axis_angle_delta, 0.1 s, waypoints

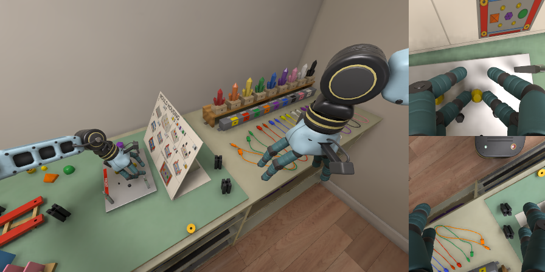R 358 -201 301, 0 0 -100, 0 100 0, 112, tips 19 -66 131, 19 66 131, -19 66 131, -19 -66 131. L 517 270 63, 13 -38 -91, -93 -36 2, 24, tips 19 20 131, 19 -20 131, -19 -14 132, -19 15 132. Base. Head 0 43. Camera 136 1 610, 73 1 -68, 1 -100 0

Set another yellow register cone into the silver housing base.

right position: 0.0 0.0 0.0; index: 0.0 0.0 0.0; middle: 0.0 0.0 0.0
left position: 0.0 -0.1 -0.4; rotation: 0.00 1.00 -0.01 0.3; gripper: 2.5; thumb: 0.0 0.0 0.0; index: 0.0 0.0 -0.1; middle: 0.0 0.9 -0.3; ring: 0.0 -0.9 -0.3
base: 0.0 0.0 0.0
